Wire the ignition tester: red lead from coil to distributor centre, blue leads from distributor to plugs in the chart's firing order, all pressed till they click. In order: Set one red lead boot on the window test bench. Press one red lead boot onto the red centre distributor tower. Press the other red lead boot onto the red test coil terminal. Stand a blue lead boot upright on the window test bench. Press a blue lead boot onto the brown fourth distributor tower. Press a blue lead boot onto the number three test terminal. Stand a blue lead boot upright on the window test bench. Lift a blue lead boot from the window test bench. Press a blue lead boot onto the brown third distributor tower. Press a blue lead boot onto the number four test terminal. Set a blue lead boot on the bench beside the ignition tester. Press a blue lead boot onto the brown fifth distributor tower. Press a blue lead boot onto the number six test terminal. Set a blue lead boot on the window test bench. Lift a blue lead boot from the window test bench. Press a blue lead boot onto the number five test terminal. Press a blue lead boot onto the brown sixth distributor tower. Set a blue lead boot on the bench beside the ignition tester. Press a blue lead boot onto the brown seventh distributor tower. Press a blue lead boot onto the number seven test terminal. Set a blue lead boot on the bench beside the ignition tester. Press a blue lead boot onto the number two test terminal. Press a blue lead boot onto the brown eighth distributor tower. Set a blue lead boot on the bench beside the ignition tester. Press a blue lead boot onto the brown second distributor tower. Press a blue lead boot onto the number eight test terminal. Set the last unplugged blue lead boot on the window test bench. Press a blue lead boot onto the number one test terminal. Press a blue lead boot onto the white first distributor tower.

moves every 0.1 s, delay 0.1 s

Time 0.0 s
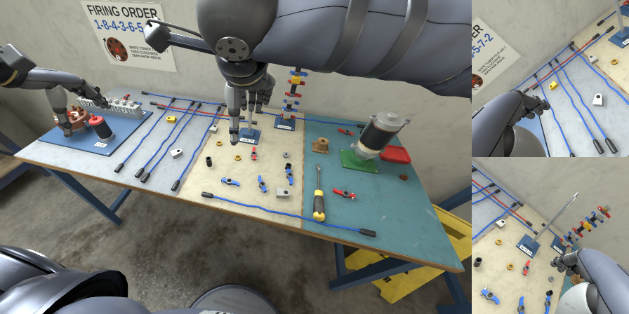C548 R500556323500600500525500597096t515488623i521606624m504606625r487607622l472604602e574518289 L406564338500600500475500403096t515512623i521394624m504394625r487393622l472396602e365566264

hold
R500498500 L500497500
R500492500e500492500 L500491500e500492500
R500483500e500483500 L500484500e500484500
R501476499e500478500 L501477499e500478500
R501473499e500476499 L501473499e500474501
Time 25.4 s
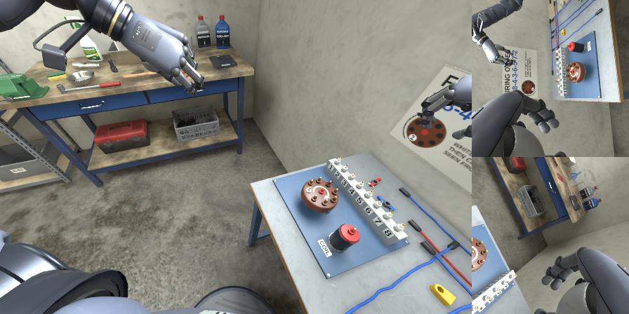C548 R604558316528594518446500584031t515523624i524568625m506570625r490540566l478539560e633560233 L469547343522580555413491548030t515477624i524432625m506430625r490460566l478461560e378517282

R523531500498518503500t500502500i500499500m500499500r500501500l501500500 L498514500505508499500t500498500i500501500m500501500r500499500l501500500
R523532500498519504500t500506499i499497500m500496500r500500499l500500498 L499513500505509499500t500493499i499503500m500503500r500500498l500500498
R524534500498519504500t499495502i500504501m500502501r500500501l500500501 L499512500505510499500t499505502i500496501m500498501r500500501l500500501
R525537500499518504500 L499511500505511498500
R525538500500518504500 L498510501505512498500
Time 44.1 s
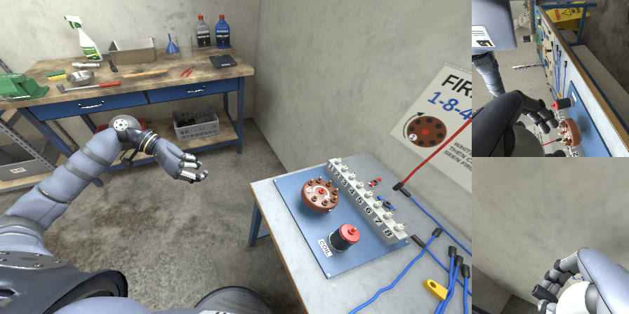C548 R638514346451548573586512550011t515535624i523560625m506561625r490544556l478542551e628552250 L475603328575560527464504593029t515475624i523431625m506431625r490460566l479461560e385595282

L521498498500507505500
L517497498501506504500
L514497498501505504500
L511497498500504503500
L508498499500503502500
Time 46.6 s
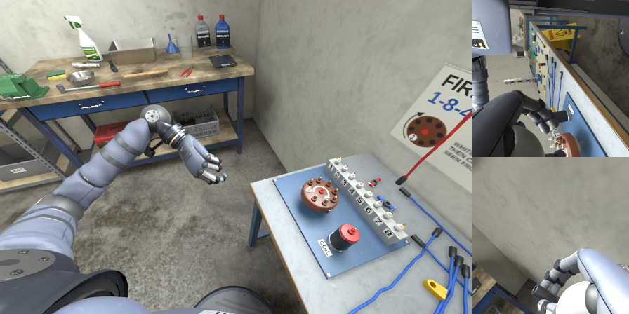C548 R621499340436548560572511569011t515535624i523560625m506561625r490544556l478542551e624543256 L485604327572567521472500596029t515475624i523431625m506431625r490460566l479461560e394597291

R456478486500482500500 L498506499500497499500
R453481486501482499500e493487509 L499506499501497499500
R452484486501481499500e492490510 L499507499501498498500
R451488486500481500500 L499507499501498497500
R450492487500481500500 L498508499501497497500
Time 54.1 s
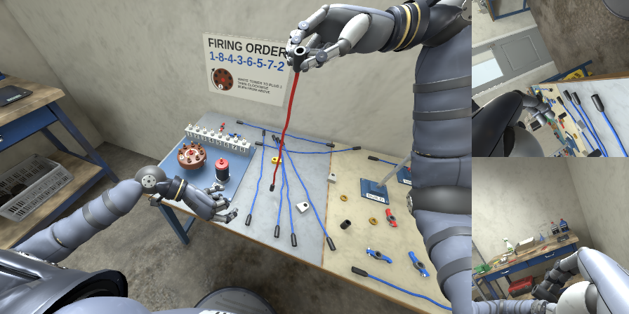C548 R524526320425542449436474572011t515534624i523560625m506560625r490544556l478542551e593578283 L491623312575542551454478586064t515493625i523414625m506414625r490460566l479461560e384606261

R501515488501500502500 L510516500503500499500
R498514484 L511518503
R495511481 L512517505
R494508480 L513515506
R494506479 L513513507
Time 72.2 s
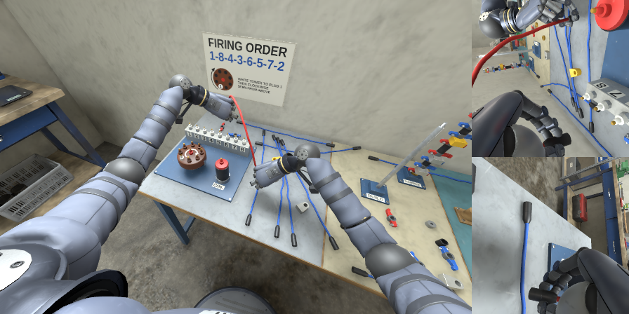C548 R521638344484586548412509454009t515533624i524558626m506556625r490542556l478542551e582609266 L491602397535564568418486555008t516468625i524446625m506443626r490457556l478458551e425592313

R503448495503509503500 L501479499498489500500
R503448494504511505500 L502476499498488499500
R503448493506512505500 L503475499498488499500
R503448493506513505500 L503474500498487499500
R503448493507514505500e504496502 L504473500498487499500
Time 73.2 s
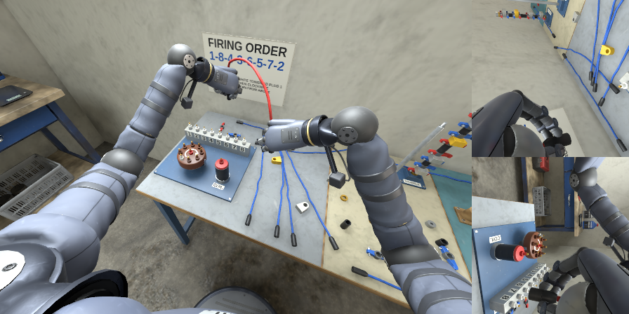C548 R522585339499572570400500498009t515533624i524558626m506556625r490542556l478542551e586602271 L491579396504569572401492514008t516468625i524446625m506443626r490457556l478458551e425586316

R476498509504508502500 L479512486499493499500
R471510512503506501500e489499506 L474520484500494500500
R469520513502503500500e497495506 L471527482500496500500
R470525514501502500500e502491507 L471530482
R471528514e498493507 L472532482499499500500
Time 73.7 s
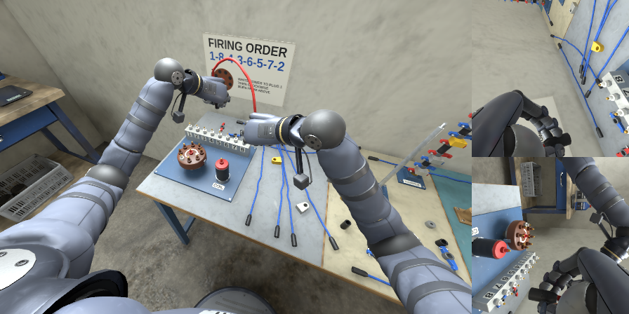C548 R509588345506568573400498510009t515533624i524558626m506556625r490542556l478542551e582601275 L478588388498570572400493503008t516468625i524446625m506443626r490457556l478458551e412595306

R472527513501501500500e488500505 L473530483
R473526512500501500500 L474528483500499500500
R474524511500501500500 L475526484
R477521510 L477524486
R479519508 L479522487
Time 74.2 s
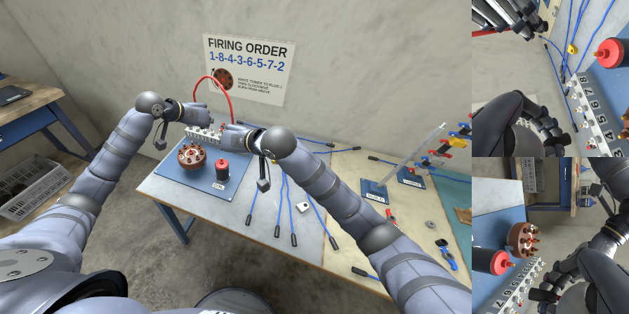C548 R494602352508568573401499512009t515533624i524558626m506556625r490542556l478542551e573602277 L464604379497570571400494502008t516468625i524446625m506443626r490457556l478458551e398602291

R481517508500501500500 L481520488500499500500
R482516507 L482518489
R485513506 L485516491
R488510505 L488512492
R491507503 L492508494
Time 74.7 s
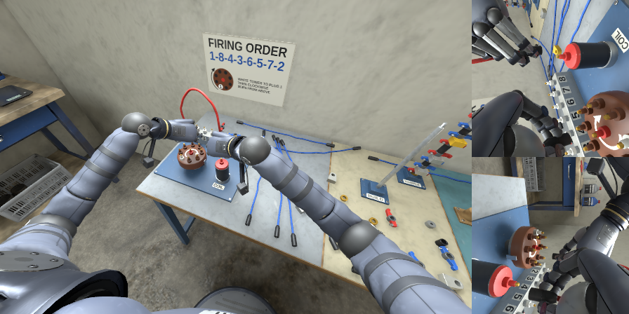C548 R485610356509568573401499513009t515533624i524558626m506556625r490542556l478542551e565604278 L454614374496570571400494501008t516468625i524446625m506443626r490457556l478458551e390603280

R494505502 L494506496
R497502501
L499501499
hold
hold
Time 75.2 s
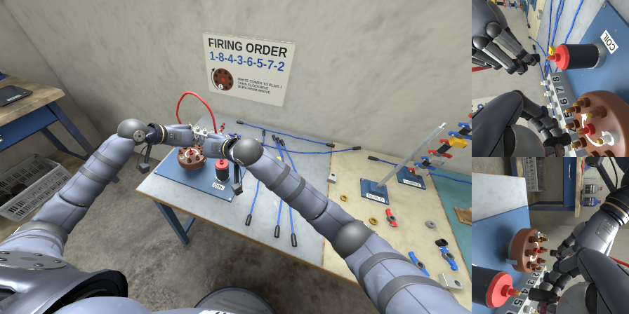C548 R482612357509568573401499513009t515533624i524558626m506556625r490542556l478542551e563604278 L452616372496570571400494501008t516468625i524446625m506443626r490457556l478458551e389602278

hold
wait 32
R501501500 L501501500499500501500
R501503500501501501500 L501503500e504503502
R502506500 L501505500499500502500
R502507500502500501500 L502506499499500502500
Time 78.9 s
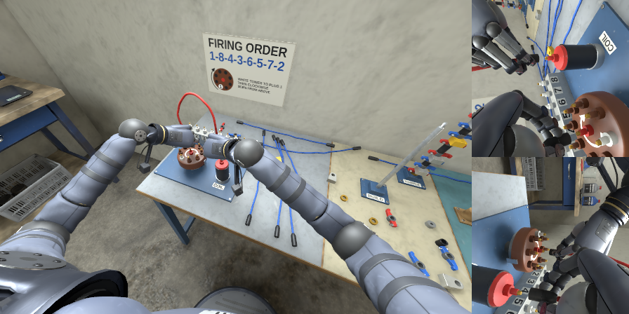C548 R483613357509567573401498514009t515533624i524558626m506556625r490542556l478542551e564606277 L452617372495571570400492501008t516468625i524446625m506443626r490457556l478458551e390603278

R502507501 L502506499499500502500
R501508501501500501500 L501508499
R501509500 L500509499
R500509499 L500509500
R500507500 L500507500
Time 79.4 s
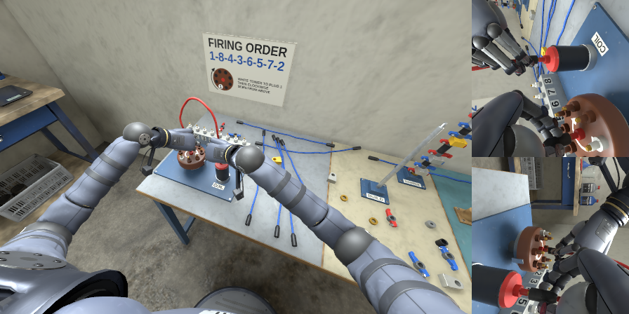C548 R483618357508566575401496514009t515533624i524558626m506556625r490542556l478542551e565608274 L452622372494572570400490501008t516468625i524446625m506443626r490457556l478458551e390604278

R500505500 L500505500
L500503500
hold
hold
R501505500t504528489i497485494m500487494l500500501 L499505502t502469487i497513494m499514492r500501501
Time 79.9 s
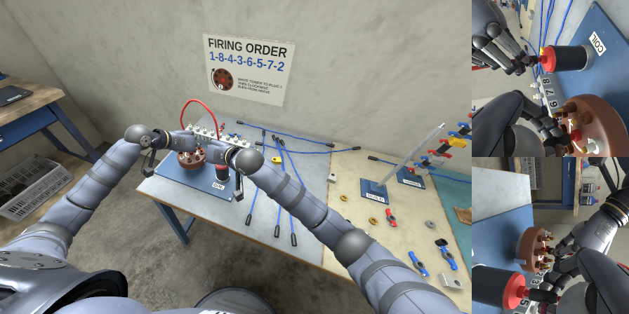C548 R483619357508566575401496514009t514533624i524558625m506556625r490542556l478542551e564608274 L452623372494571570400490501008t516468625i524446625m506443626r490457556l478458551e390605278

R502508499499500501500t506539480i496479491m499482490 L498508503499500500500t504458478i495519490m498520488
R503513500498500501500t507540479m499481489r500501500 L497512504498500499500t505457477
R504516502497501502500i494479490l501500500 L496515504498500498500i495518491m498520488r500499500
R506520503497501502500i491480491 L494519505497499498500i494517492
R507523504496500501500t509537480m499481490 L493522506497499499500
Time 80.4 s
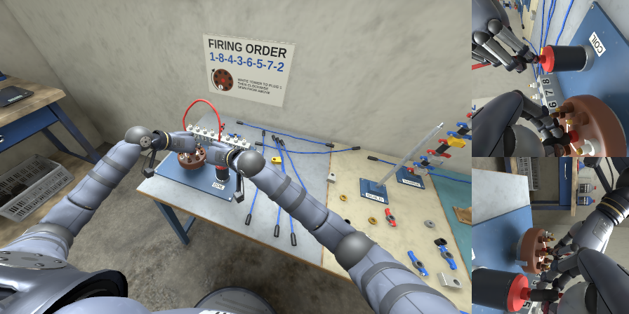C548 R483621358504566575401491514004t510537623i528557625m505555624r490543556l478542551e565610274 L452625374496573569400494501006t515467624i523447625m505443625r490457556l478458551e391606279

R508523505496500500500 L493519508497500499500i496519491
R507522505496501498500 L494518507497500501500
R504518505497501496500 L496515506498500503500
R501514504498501494500 L498511505500499504500
R499511503499501494500 L500508503501499504500
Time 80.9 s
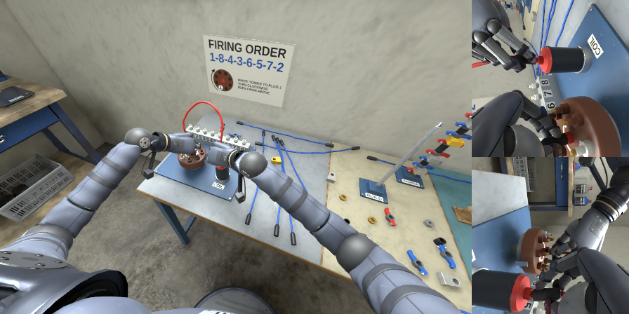C548 R484621358504566575401491514000t508539622i530556625m505553625r490543556l478542551e565610274 L451626373496572569400493501006t513466624i522446625m505442625r490457556l478458551e390605278

R498508502499501494500t512536481i489480492m500481489 L502505502501500504500
hold
L501505502
Rt512538480i490479490m500481488
hold
R500501502500500500500
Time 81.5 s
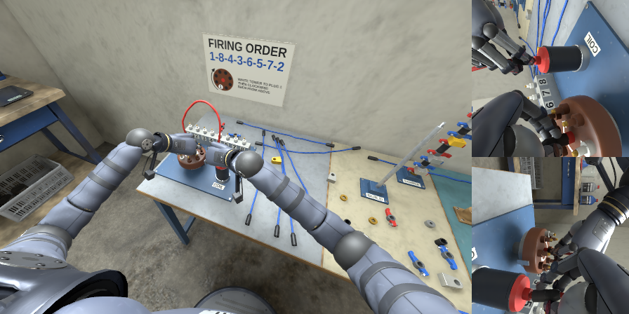C548 R483621357507566575401495514001t508538623i527556626m505553625r490543556l478542551e564609274 L452625372494571570400490501006t514466624i522447625m505443625r490457556l478458551e390605277

hold
hold
hold
R500501501500500500500
hold
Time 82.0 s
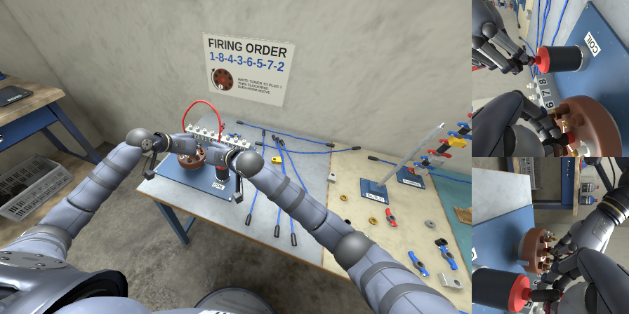C548 R483621357507566575401494514002t508538623i527557626m505553626r490543556l478542551e565609274 L452625372494571570400490501006t514466624i522447625m505443625r490457556l478458551e390605277

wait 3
Rt511533484i492480491m500483489
Rt508515494i495492496m501496495r500500503l500498502
Rt507495500i495507499m501510499r500496506l500499504 Lt506458478m500520489
Rt506489501i494512500m501514500r500498505l501498507
Rt507488502i497510500m501514500r500499504l500499506
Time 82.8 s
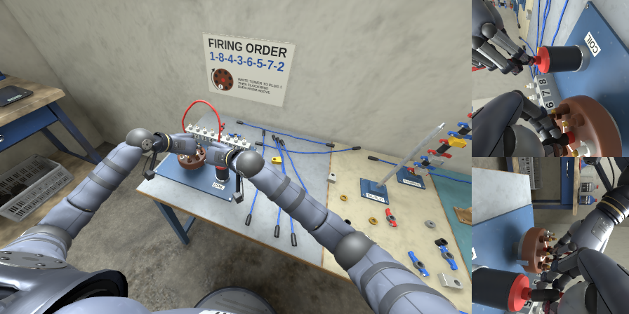C548 R484620357507566575401494514010t510535623i525560625m506558625r490541560l478540554e565609274 L452625372494571570400490501006t514467624i522447625m505443625r490457556l478458551e390605277

Rt505491501i499506500r500500503l500499506
Rt501497501i500501500m500502500l500500503
Rt499501500i500499500m500499500r500500502l501500502
Rr500500502
Rm500499500
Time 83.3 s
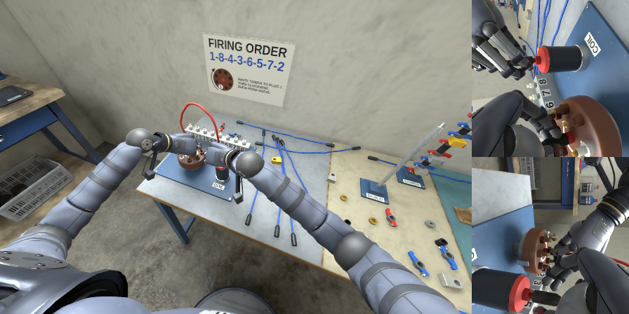C548 R483621357507566575401494514027t516526625i524567625m507568625r490540565l479539561e565609273 L452625372494571570400490501006t514467624i522447625m505443625r490457556l478458551e390605277

R500503502
R501507503499500498500
hold
R500502502499500498500l500500499
R500498501498499498500
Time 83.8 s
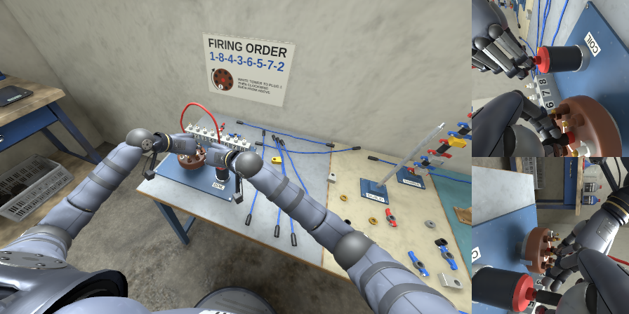C548 R483622357508566574401496514025t515527624i524567625m507567625r490540566l479539561e564609274 L452625372494571570400490501006t514467624i522447625m505443625r490457556l478458551e390605277

R500496501496499498500
R501495502496500498500
R501496502498500498500
Rl500500499
R500500501499500499500
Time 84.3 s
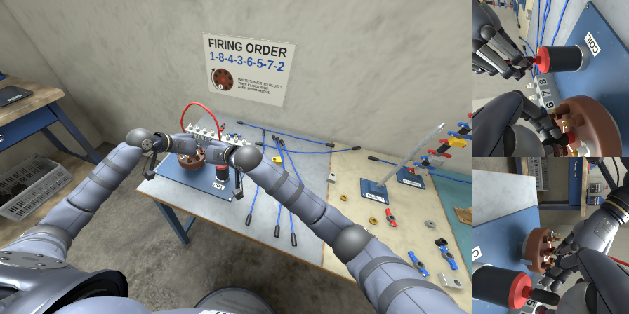C548 R484620357510569571401501513025t515527624i524567625m507567625r490540566l479539560e564606277 L452625372494571570400490501006t514467624i522447625m505443625r490457556l478458551e390605277

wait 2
R500501502
hold
Rt500505500i500495500m500496500
hold
Rt500505500i500495500m500495500
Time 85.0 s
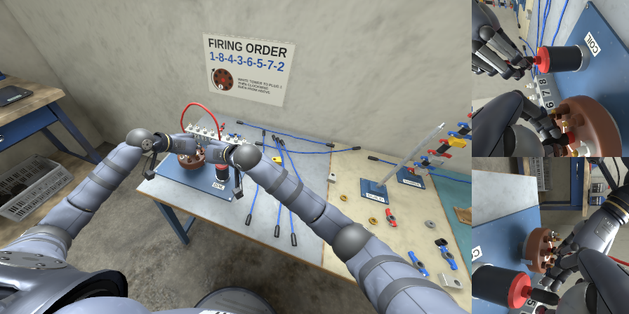C548 R484620357511570571401502514021t515529624i524565625m507565625r490540566l479539559e563606277 L452625372494571570400490501006t514467624i522447625m505443625r490457556l478458551e390605277

Rt500505500i500495500m500495500
Rt500499500i500495500m500495500
Rt500499500i500495500m500495500
Ri500500499m500495500
Rm500495500 Lt505458477i498518491
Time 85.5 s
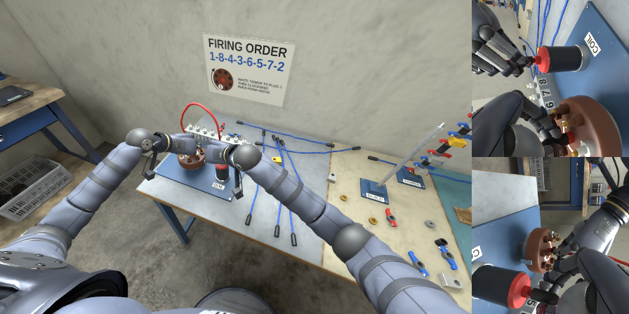C548 R484620357511570571401501514014t515530625i524559626m507558625r490540566l479539559e563606277 L452625372494571570400490501006t514467624i522447625m505443625r490457556l478458551e390605277

Rt500504499i499497499m500499499
Rt501514496i499491498m499496497r500500499l500500499
Rt502522493i498488497m499492495r500500497l500500497
Rm499492496
Rr500500497
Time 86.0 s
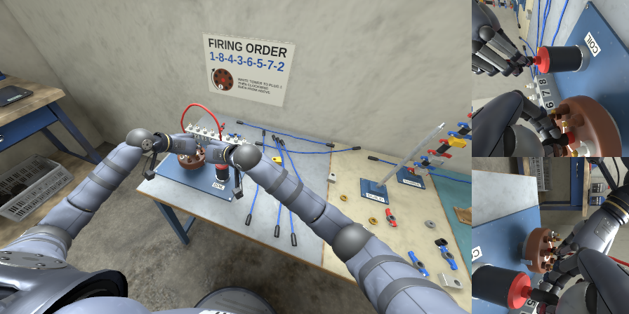C548 R484620357511570571401502514010t515532624i524558626m506556624r490540564l479539557e563606277 L452625372494571570400490501006t513467624i521447625m505443625r490457556l478458551e390605277

Rt502520493i498489496r500500497l501501498
Rt502521493i498488496m500492497l501501498
Rm500491496r500500497l501501498
Rt502522492i497488496r500500497l500500498
Rt502523491i496487495m499490495l500500498
Rt502524491r500501497l500500498
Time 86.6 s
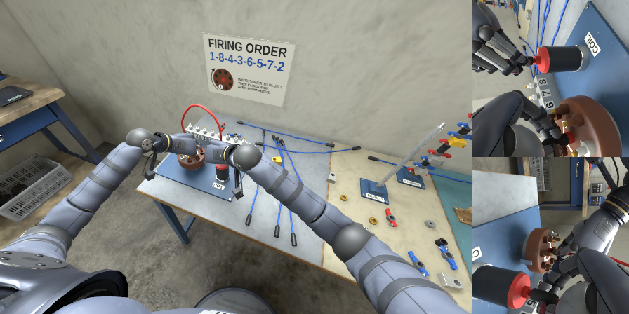C548 R484620357511570571401502514009t515532624i523558626m506556625r491541557l479540552e563606277 L452625372494571570400490501006t513467624i521447625m505443625r490457556l478458551e390605277

Ri497486495l500501498
Rt503526491m500489495
Rt503528489i497484494m500488494r499501499
Rl500501499
Rt503531487i496482493m498486493r499502499
R501503503498500500500t506543476i495476488m497480488
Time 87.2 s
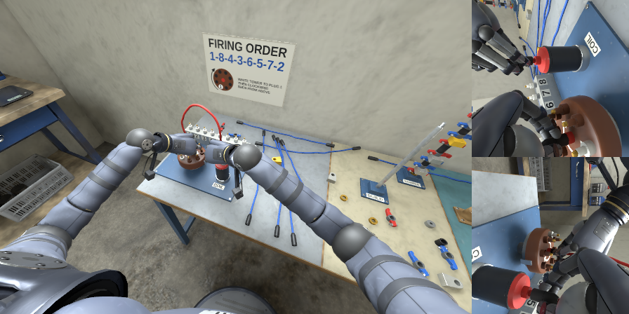C548 R484620357511570571401501514009t515532624i524557626m507556625r490542556l478542551e564606277 L452625372494571570400490501006t513467624i521447625m505443625r490457556l478458551e390605277

R501504503497500499500t506545474i494474487m497479487
R503509504497500500500t507546474m498479487
R505515505497500501500
R508521505497500502500
R509525506497501502500
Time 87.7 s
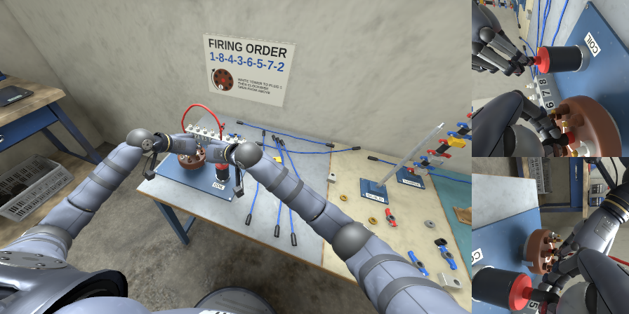C548 R484622358508572569401499512007t513534624i525557626m507555625r490543556l478542551e564606278 L452626372494571570400491501006t513466624i521447625m505443625r490457556l478458551e391605278

R510523506497501501500
hold
R508519506498501497500
R505515505499501495500
R502511504499501495500
